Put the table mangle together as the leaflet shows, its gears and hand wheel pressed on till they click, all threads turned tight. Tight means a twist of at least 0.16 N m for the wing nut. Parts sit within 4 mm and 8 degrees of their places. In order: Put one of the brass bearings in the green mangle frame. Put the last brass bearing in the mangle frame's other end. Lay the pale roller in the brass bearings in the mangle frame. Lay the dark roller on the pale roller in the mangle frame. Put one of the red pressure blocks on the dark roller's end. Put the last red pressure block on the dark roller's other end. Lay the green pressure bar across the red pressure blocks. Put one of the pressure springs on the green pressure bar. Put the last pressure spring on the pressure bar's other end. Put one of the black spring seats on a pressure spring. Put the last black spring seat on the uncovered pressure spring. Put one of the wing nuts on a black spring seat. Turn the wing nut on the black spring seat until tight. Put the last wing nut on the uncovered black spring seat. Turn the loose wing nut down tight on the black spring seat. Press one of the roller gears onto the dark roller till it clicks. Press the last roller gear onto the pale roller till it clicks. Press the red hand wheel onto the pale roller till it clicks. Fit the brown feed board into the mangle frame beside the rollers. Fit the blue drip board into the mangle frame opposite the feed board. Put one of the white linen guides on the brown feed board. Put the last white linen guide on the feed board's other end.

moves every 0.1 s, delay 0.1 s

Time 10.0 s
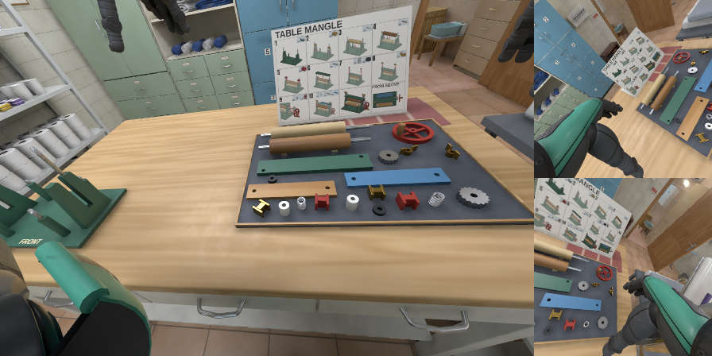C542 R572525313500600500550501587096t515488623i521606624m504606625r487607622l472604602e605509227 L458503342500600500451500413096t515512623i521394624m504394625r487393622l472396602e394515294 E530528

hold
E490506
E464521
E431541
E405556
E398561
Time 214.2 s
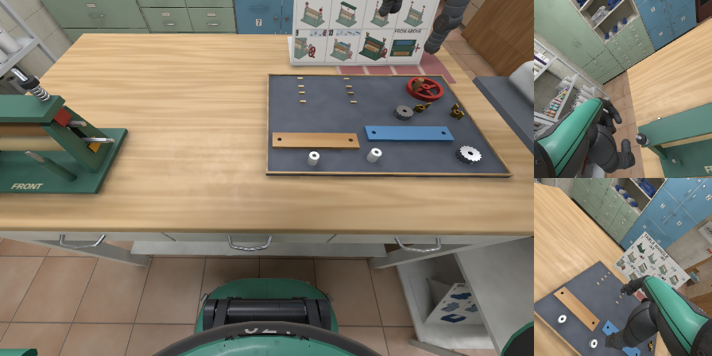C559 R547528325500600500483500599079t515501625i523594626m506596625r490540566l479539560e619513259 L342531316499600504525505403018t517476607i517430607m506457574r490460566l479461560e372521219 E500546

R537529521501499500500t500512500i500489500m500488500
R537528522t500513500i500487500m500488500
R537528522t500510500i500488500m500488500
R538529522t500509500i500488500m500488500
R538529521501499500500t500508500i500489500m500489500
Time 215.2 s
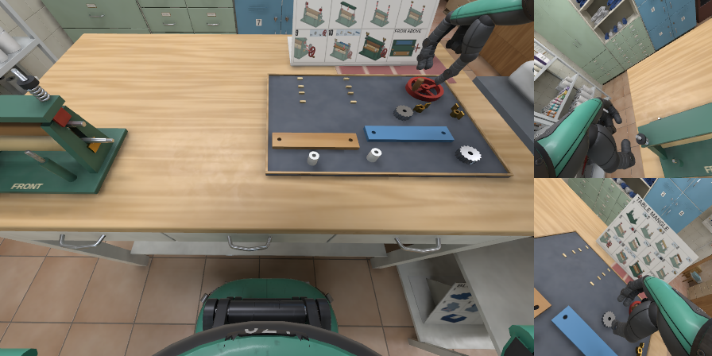C559 R586559347500600501480499598033t515523624i523571625m506570625r490540566l479539560e625525247 L342531316499600504525505403018t517476607i517430607m506457574r490460566l479461560e372521219 E500546

R533525519t500501500m500499500
R528521516t500504500i500498500m500498500r500500499l500500499
R520516512501499500500t500499500i500501500m499500500r500500501l501500500e499500504
R513510508t500504499i500498499m500498499r500500499
R506503504t500499500i500499500m500501500r500500501
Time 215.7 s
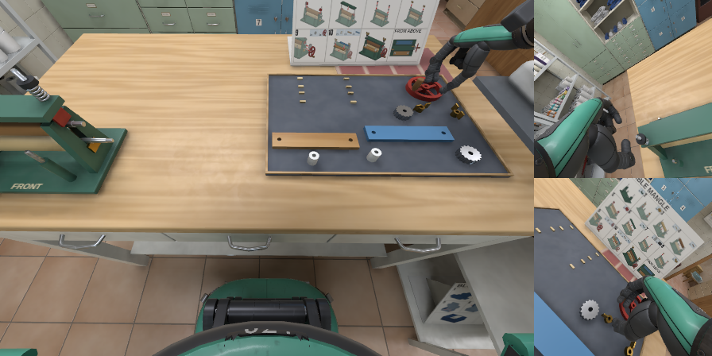C559 R602571355500600501479499598026t515527624i523569625m506567625r490540565l479539559e624527249 L342531316499600504525505403018t517476607i517430607m506457574r490460566l479461560e372521219 E500546

hold
Rm500501501
hold
R501505500
R502516500499500500500
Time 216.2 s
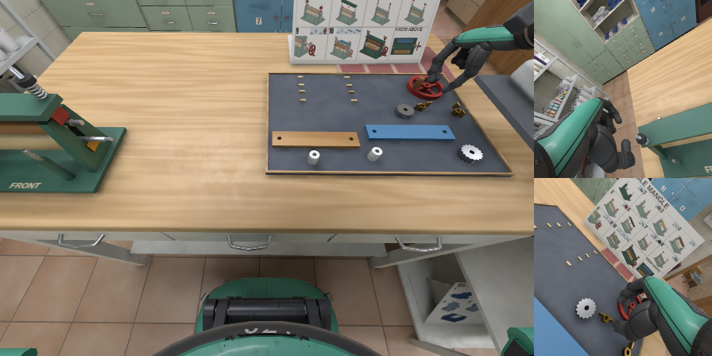C560 R603572356501600502478498598027t515526624i523568625m506568626r490540566l479539560e624527250 L342531315499600504525505403018t517476607i517430607m506457574r490460566l479461560e372521219 E500546

R503525500
R502528500
R501526500
R500523500
R500517500
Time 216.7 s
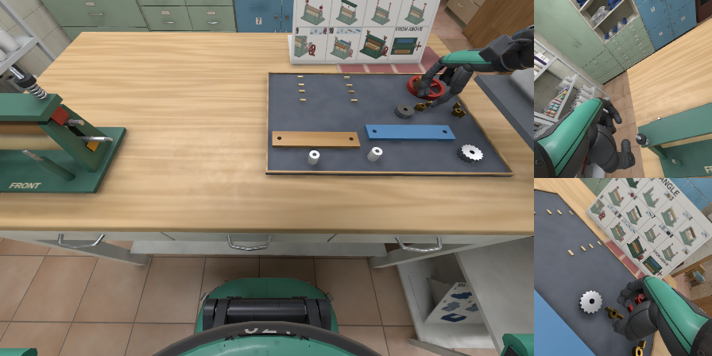C560 R604583356501600501478499598027t515526624i523568625m506568626r490540566l479539560e624529250 L342531315499600504525505403018t517476607i517430607m506457574r490460566l479461560e372521219 E500546

R500509499
hold
hold
hold
Rt500504500i500496500m500495499
hold
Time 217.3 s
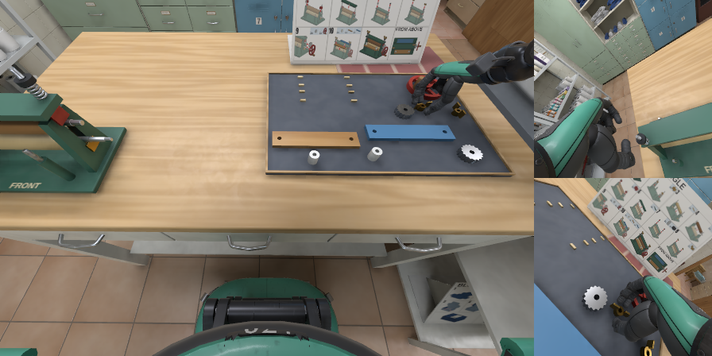C560 R604588356501600501478499598027t515526624i523568625m506568626r490540566l479539560e624530250 L342531315499600504525505403018t517476607i517430607m506457574r490460566l479461560e372521219 E500546

Rt500504500i500496500m500495500
Rt500504500i500496500m500496500
Ri500496500m500496500
Rt500503500i500495500m500495500
Rt500504500i500495500m500495500
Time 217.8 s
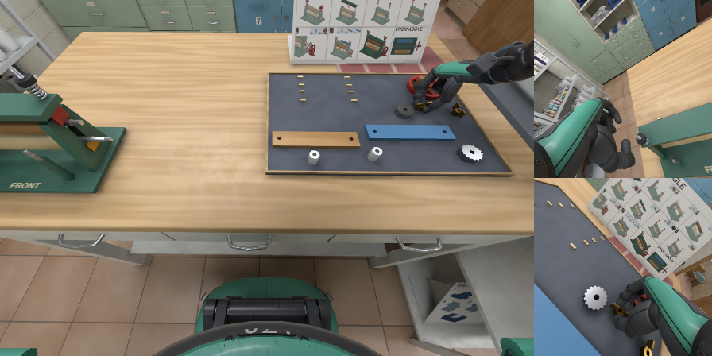C560 R604588356501600501478499598014t515532624i523562625m506561625r490540566l479539560e624530250 L342531315499600504525505403018t517476607i517430607m506457574r490460566l479461560e372521219 E500546

Rt500499500i501500500m500498500
R500500500t500506498i500498499m500499499r500500499
Rt501512496i499495498m500496497r500500497l500500498
Rt501514496l500500497
Rt501511497r500500497
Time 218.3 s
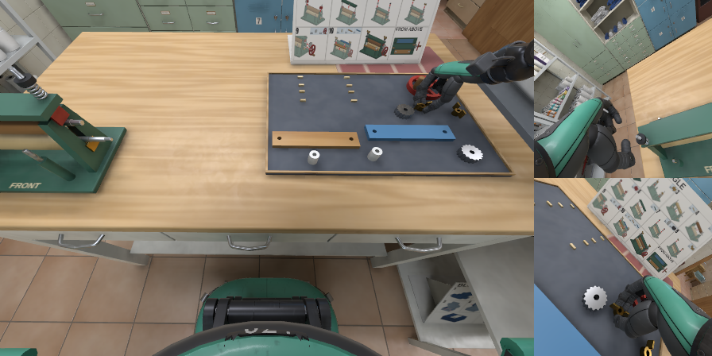C560 R604588356501600501478499598011t515533624i524560625m506558625r490540565l479539559e624530250 L342531315499600504525505403018t517476607i517430607m506457574r490460566l479461560e372521219 E500546

R500495500i499494498r500500497l501500497 L505499498500501500500
R500484500i498493498r500500497 L516498496500502500500
R499471499r500500497l501501498 L529496494500502500500
R497459498500499500500r500500497l500500498 L541495492499503500500
R489457496500497500500 L548495490499504500500
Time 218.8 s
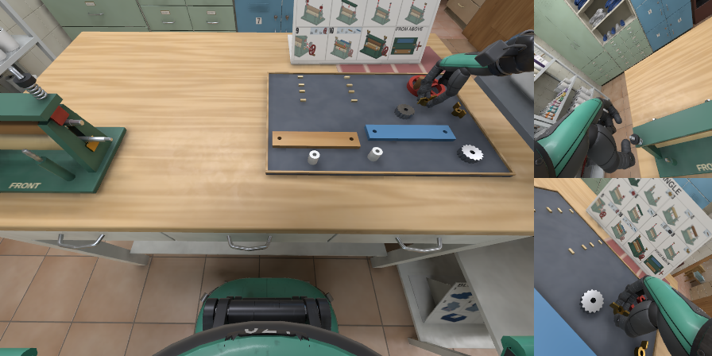C560 R604582356501600501478499598010t515534624i524560626m506557624r490540561l479539555e624529250 L349530314499600504523505403018t517476607i517430607m506457574r490460566l479461560e372520215 E500546

R472466491500492500500r500501497l500500498 L551495490499504500500
R456477487500489500500l500501498e500493500 L552495490499504499500
R449483485500487500500 L551495490498504499500
R447485484500486500500t502512496i499492497m500496498r499501499l500501499 L551495490498504499500
R447486483499486500500t502511497m500496499l500501499 L552495491498504500500e498504504
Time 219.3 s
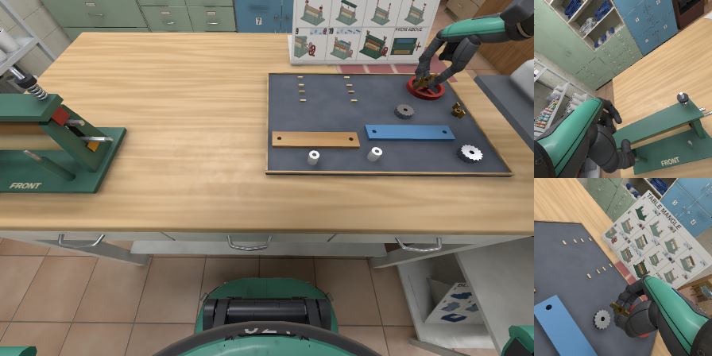C559 R588566352501600502464499593010t515534624i523560626m506557624r491541557l479540552e624526250 L375528309499600503516503401018t517476607i517430607m506457574r490460566l479461560e374519209 E500546

R447486484499486500500r499501499 L550495491499504500500
R447485484500486501500t501510497i499493498r500502499l500501499 L545495492499504499500
R447486484500486501500 L538496493499503499500
R448486484500487501500 L529497494499502499500
R448485484500487500500e490492519 L519498496
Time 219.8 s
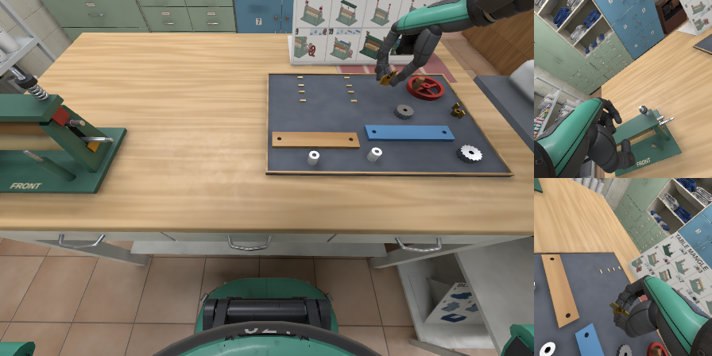C559 R560559344500600502442499581009t515534624i524560625m506557625r490543556l478541551e622524256 L400525305499600501509501400018t517476607i517430607m506457574r490460566l479461560e373519212 E500546

R448485484499486500500e487489522 L509498498
R447485484499486500500 L503499500500501500500
R447486484500486501500t502510497
R447486484500487501500
R448486484500487500500
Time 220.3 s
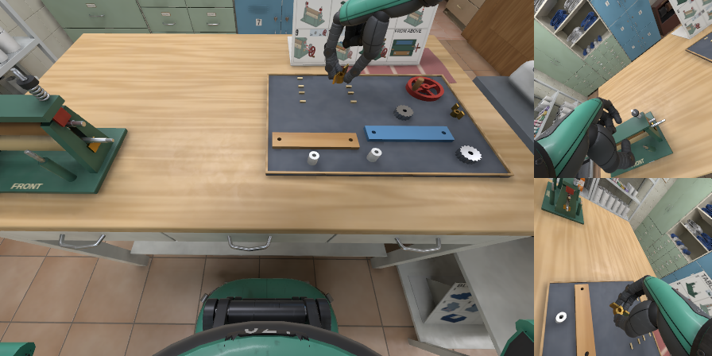C559 R532551336499600501424499565009t515534624i524560626m506557625r490543556l478542551e615521268 L405525304499600501508501400018t517476607i517430607m506457574r490460566l479461560e373520214 E500546

R448485484500486500500m500497499e474490527
R448485484500486501500e471488526
R448486484500487501500
R448486484500487501500
R448486484500486501500
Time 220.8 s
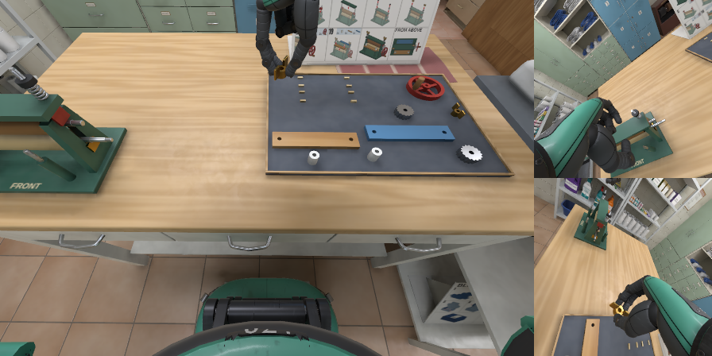C559 R504544328499600501410499544010t516534624i524560626m507557625r490543556l478542551e600515282 L405525304499600501508501400018t517476607i517430607m506457574r490460566l479461560e373520214 E500546

R447486484500486501500e460490521
R447485484500487500500t501511496i498492497e458489518
R448485484500487500500t501513496m499496498e454490516
R449486484500487501500t502514495i498491496m499495497e454493513
R453488485500488501500t502515495i498490496e457494509
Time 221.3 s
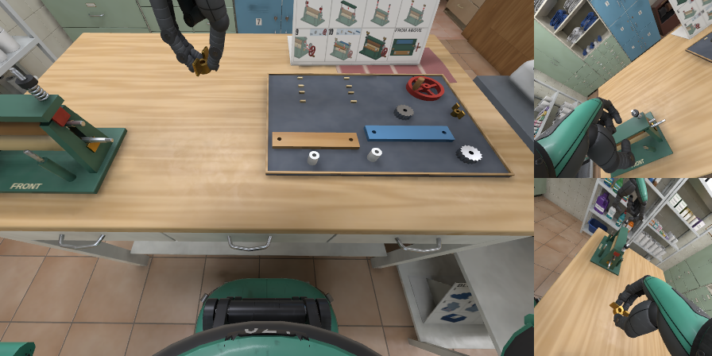C559 R476536320499600500402499521009t515534624i524560625m506557625r490543556l478542551e578511293 L405525304499600501508501400018t517476607i517430607m506457574r490460566l479461560e373520214 E500546

R460489487500489501500m500495498e463494505
R470491490500492501500t502515495
R480494494501495501500
R491497497
hold
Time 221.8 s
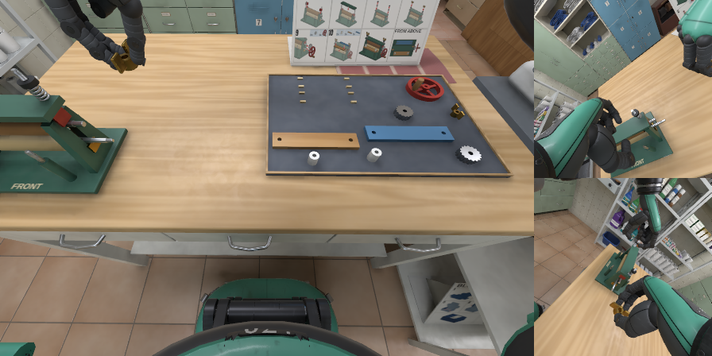C559 R457532314498600500400498503008t515535624i524560625m506556624r490543556l478542551e560508296 L405525304499600501508501400018t517476607i517430607m506457574r490460566l479461560e373520214 E500546

hold
hold
hold
hold
B501505500
B503515499
